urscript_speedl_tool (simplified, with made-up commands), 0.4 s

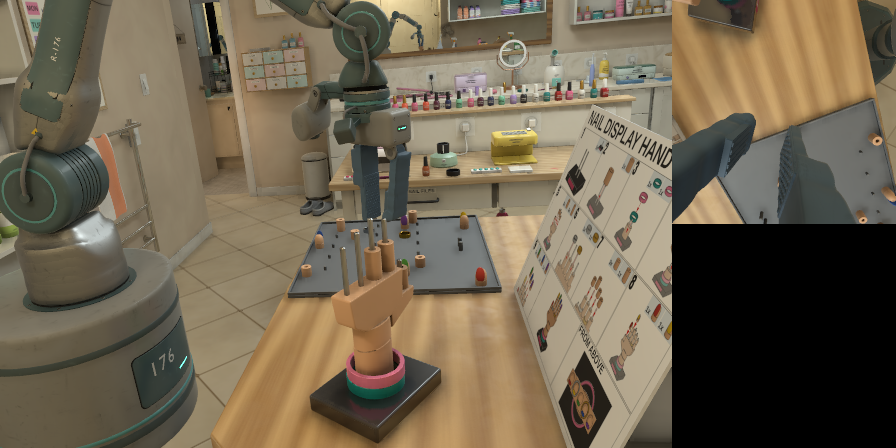R 33 247 761, -1 100 0, -70 -1 72, 28. Camera 1291, -3 33 95, 100 10 0

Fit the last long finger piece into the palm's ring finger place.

speedl(in_tool([-0.106, 0.088, 0.163, 0.02, -0.01, 0.07]), a=5)
rq_move(176)
